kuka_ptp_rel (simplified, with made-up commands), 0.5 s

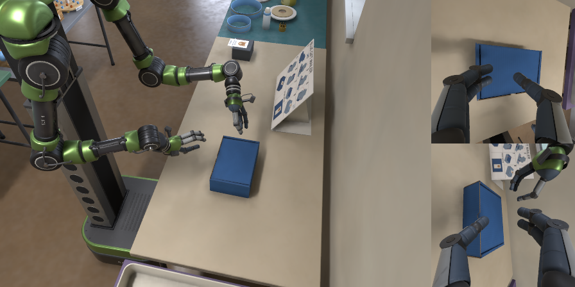R joints -21 -25 120 17 -66 -9, 436 -18 193, 78 54 -31, 38 -2 93, 48, tips 0 -33 146, 12 32 146, -12 32 146. L joints 2 11 91 63 -88 81, 597 90 191, 33 -37 -87, -13 -93 35, 35, tips 0 26 146, 12 -26 147, -12 -26 147. Torso joints 707. Base. Camera 672 -911 1243, -12 64 -75, 99 17 -1

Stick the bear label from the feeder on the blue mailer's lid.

R: PTP_REL {A1 -0.50, A2 0.18, A3 -0.09, A4 -0.38, A5 -0.01, A6 0.56}
R: GRIP(48.9)
L: PTP_REL {A1 0.31, A2 0.06, A3 -0.19, A4 0.19, A5 -0.19, A6 -0.22}
L: GRIP(34.9)
SET_base({forward -1.1, left 72.4, turn_left -1.04})
